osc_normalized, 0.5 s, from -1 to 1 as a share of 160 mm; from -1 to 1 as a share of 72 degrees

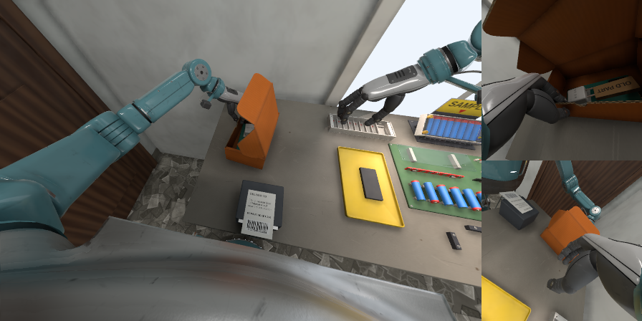R 512 -224 993, 0 0 -100, -1 100 0, 46, tips 15 16 124, 21 77 126, 4 77 125. L 587 106 850, -8 -13 -99, -48 87 -8, 1, tips 13 -40 124, 22 -50 125, 4 -63 125. Base. Camera 150 14 1304, 50 10 -86, 20 -98 0

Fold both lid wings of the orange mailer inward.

[0.000, 0.000, 0.000, 0.000, 0.000, 0.000, 0.04, 0.000, 0.000, 0.000, 0.000, 0.000, 0.000, 0.000, 0.000, 0.000, -0.149, -0.003, -0.001, -0.019, 0.052, 0.157, 1.00, 0.011, -0.021, -0.007, -0.002, 0.009, -0.012, 0.000, 0.005, -0.006, 0.000, 0.000, 0.000]
